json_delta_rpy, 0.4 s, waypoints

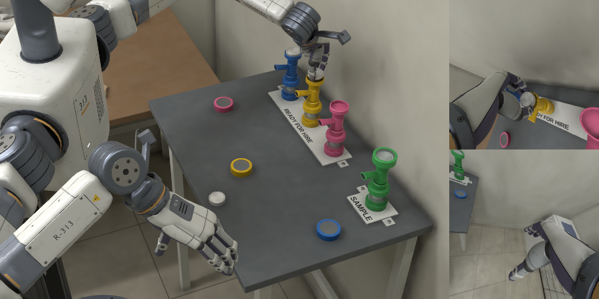R 400 -330 319, 0 0 -100, 100 0 0, 96, tips 15 -12 123, 21 106 124, 4 106 125, -13 107 122, -28 104 102. L 578 435 177, 0 0 -100, -30 -95 0, 33, tips 16 -21 125, 24 -69 126, 6 -70 125, -10 -43 56, -22 -41 51. Base. Camera 561 -1046 1186, -11 74 -66, 99 14 -1

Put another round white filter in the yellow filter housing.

{"right": {"position": {"x": 0.0, "y": -0.2, "z": 0.2}}, "left": {"position": {"x": 0.0, "y": 0.3, "z": -8.8}, "grip": 0.19, "thumb": {"thumb_x": 0.5, "thumb_y": -13.1, "thumb_z": -2.2}, "index": {"index_x": -0.9, "index_y": 7.4, "index_z": -1.4}, "middle": {"middle_x": 0.0, "middle_y": 6.3, "middle_z": -1.8}, "ring": {"ring_x": -0.3, "ring_y": 0.6, "ring_z": 0.2}, "little": {"little_x": 0.3, "little_y": 0.0, "little_z": -0.1}}}
